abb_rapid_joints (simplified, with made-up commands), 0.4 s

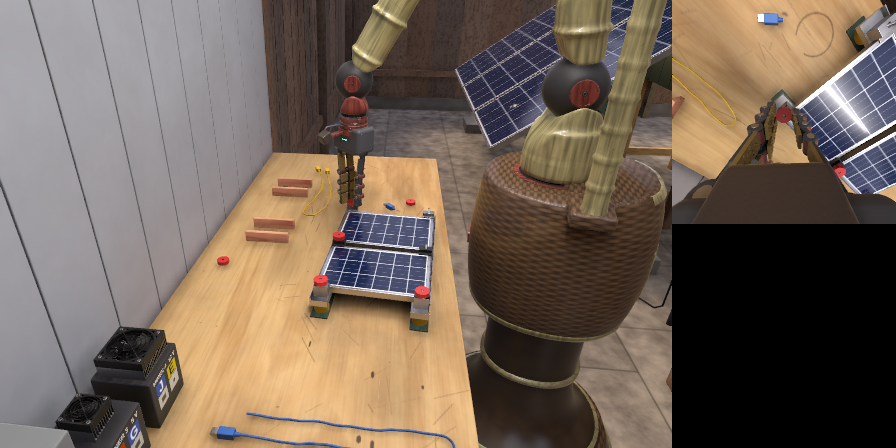R joints -13 7 40 104 0 29 134, 480 108 86, 0 0 -100, -86 50 0, 24. Torso joints 187. Base. Camera 136 1117 584, 32 -82 -47, -93 -36 -1
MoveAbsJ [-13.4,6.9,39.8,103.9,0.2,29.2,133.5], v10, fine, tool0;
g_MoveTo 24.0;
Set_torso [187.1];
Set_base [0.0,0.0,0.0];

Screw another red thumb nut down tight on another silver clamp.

MoveAbsJ [-13.5,7.1,39.8,103.7,0.2,29.2,167.0], v10, fine, tool0;
g_MoveTo 35.1;
Set_base [-0.1,0.0,0.0];
